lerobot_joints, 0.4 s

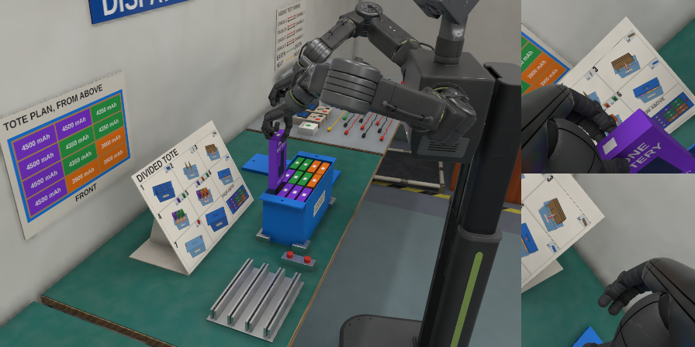R joints 125 57 -123 128 65 -64 78, 483 -198 302, 0 0 -100, 100 0 0, 36, tips 13 14 105, 19 63 106, 5 64 105, -8 34 55, -18 32 50. L joints 120 39 -114 126 68 -62 81, 467 74 311, 0 -1 -100, -97 25 0, 17, tips 13 -25 104, 20 -54 105, 5 -54 105, -8 -34 51, -17 -32 46. Torso joints 789. Base. Camera 333 1273 839, 13 -87 -47, -99 -16 2
{"right_j1.pos": 124.6, "right_j2.pos": 56.8, "right_j3.pos": -123.3, "right_j4.pos": 128.1, "right_j5.pos": 65.0, "right_j6.pos": -64.1, "right_j7.pos": 77.8, "right_grip.pos": 45, "right_thumb_x.pos": 12.9, "right_thumb_y.pos": 14.5, "right_thumb_z.pos": 104.5, "right_index_x.pos": 19.5, "right_index_y.pos": 63.2, "right_index_z.pos": 105.6, "right_middle_x.pos": 4.9, "right_middle_y.pos": 63.8, "right_middle_z.pos": 105.3, "right_ring_x.pos": -8.4, "right_ring_y.pos": 34.0, "right_ring_z.pos": 55.5, "right_little_x.pos": -17.8, "right_little_y.pos": 32.4, "right_little_z.pos": 50.0, "left_j1.pos": 119.7, "left_j2.pos": 39.2, "left_j3.pos": -114.4, "left_j4.pos": 126.4, "left_j5.pos": 67.8, "left_j6.pos": -61.9, "left_j7.pos": 80.9, "left_grip.pos": 21, "left_thumb_x.pos": 12.8, "left_thumb_y.pos": -24.9, "left_thumb_z.pos": 104.2, "left_index_x.pos": 20.4, "left_index_y.pos": -54.0, "left_index_z.pos": 105.1, "left_middle_x.pos": 4.7, "left_middle_y.pos": -54.0, "left_middle_z.pos": 105.1, "left_ring_x.pos": -8.2, "left_ring_y.pos": -33.7, "left_ring_z.pos": 50.8, "left_little_x.pos": -17.1, "left_little_y.pos": -32.1, "left_little_z.pos": 45.9, "t1.pos": 788.7, "forward.pos": 0.0, "left.pos": 0.0, "turn_left.pos": 0.0}

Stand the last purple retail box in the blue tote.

{"right_j1.pos": 124.5, "right_j2.pos": 56.8, "right_j3.pos": -123.3, "right_j4.pos": 128.1, "right_j5.pos": 65.0, "right_j6.pos": -64.1, "right_j7.pos": 77.8, "right_grip.pos": 45, "right_thumb_x.pos": 13.0, "right_thumb_y.pos": 14.5, "right_thumb_z.pos": 104.5, "right_index_x.pos": 19.5, "right_index_y.pos": 63.2, "right_index_z.pos": 105.6, "right_middle_x.pos": 4.8, "right_middle_y.pos": 63.8, "right_middle_z.pos": 105.3, "right_ring_x.pos": -8.4, "right_ring_y.pos": 34.0, "right_ring_z.pos": 55.5, "right_little_x.pos": -17.1, "right_little_y.pos": 32.8, "right_little_z.pos": 49.3, "left_j1.pos": 117.8, "left_j2.pos": 39.1, "left_j3.pos": -115.3, "left_j4.pos": 126.9, "left_j5.pos": 64.3, "left_j6.pos": -61.2, "left_j7.pos": 82.3, "left_grip.pos": 2, "left_thumb_x.pos": 14.6, "left_thumb_y.pos": -43.3, "left_thumb_z.pos": 98.0, "left_index_x.pos": 19.0, "left_index_y.pos": -44.4, "left_index_z.pos": 102.1, "left_middle_x.pos": 4.9, "left_middle_y.pos": -44.8, "left_middle_z.pos": 101.5, "left_ring_x.pos": -8.4, "left_ring_y.pos": -33.8, "left_ring_z.pos": 51.1, "left_little_x.pos": -16.6, "left_little_y.pos": -32.2, "left_little_z.pos": 45.7, "t1.pos": 788.7, "forward.pos": 0.0, "left.pos": -0.1, "turn_left.pos": 0.0}
